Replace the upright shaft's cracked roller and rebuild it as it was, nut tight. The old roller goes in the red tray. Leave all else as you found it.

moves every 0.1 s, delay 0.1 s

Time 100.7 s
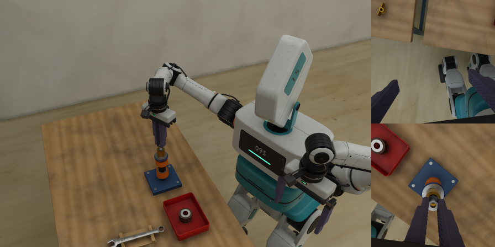C539 R476728501500600500419500559016e483688570 L583709403500600500435500576128e656657396

R500503500
R500504500
R500505500
R500505500
R500505500
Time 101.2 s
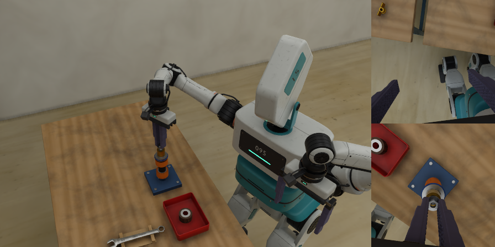C539 R476729501500600500420500559016e483689571 L583709403500600500435500576128e656657396

R500505500
R500505500
R500504500
R500503500
hold
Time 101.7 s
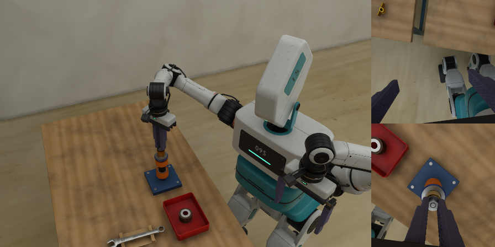C539 R476732501500600500420500559016e483690571 L583709403500600500435500576128e656657396

hold
R500501500500512500500
R500501500500526500500
R500501500500538500500
R500501500500547500500e502496501
R500501500500551500500
